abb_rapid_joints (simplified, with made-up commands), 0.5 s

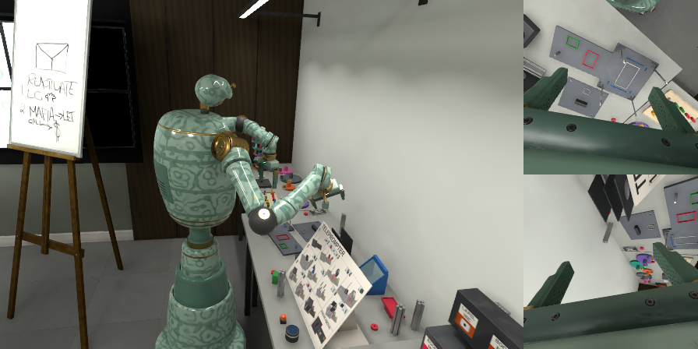R joints -16 56 30 123 99 -86 -25, 404 -413 354, 60 29 -75, -76 51 -40, 108. L joints 90 6 -95 102 118 -103 129, 346 -45 320, 0 0 -100, 0 100 0, 110. Torso joints 443. Base. Camera -527 -1292 919, 52 78 -35, 84 -54 4
T_ROB_R: MoveAbsJ [-15.7,55.5,30.4,122.7,99.3,-85.8,-25.4], v10, fine, tool0;
T_ROB_R: g_MoveTo 107.6;
T_ROB_L: MoveAbsJ [90.1,5.6,-95.3,102.4,118.1,-102.8,129.2], v10, fine, tool0;
T_ROB_L: g_MoveTo 110.0;
Set_torso [442.8];
Set_base [0.0,0.0,0.0];

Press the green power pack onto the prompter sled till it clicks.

T_ROB_R: MoveAbsJ [-30.3,52.4,30.8,133.2,90.5,-93.3,-7.3], v300, fine, tool0;
T_ROB_R: g_MoveTo 44.6;
T_ROB_L: MoveAbsJ [90.2,5.6,-95.3,102.4,118.1,-102.8,129.2], v10, fine, tool0;
